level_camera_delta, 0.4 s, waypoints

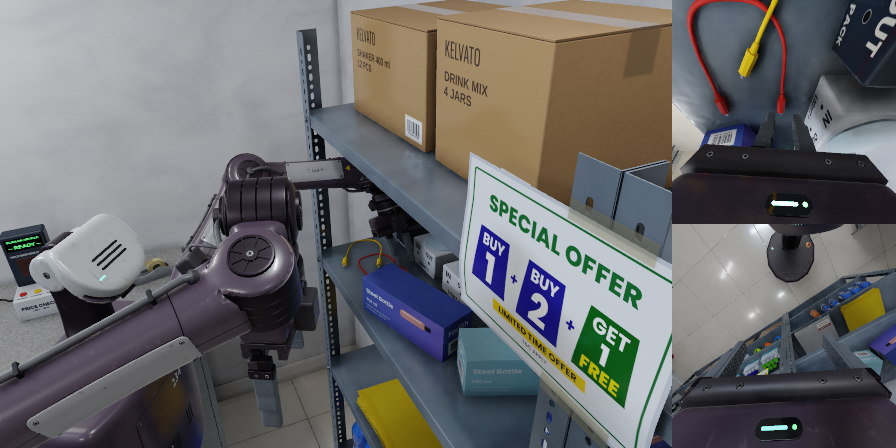R -86 437 451, 0 100 0, 13 0 99, 110. L 129 717 1120, 25 90 -37, 93 -12 35, 24. Base. Camera 2012, -3 48 88, 100 6 0

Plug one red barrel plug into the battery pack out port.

L498528500498498504500 B500500500
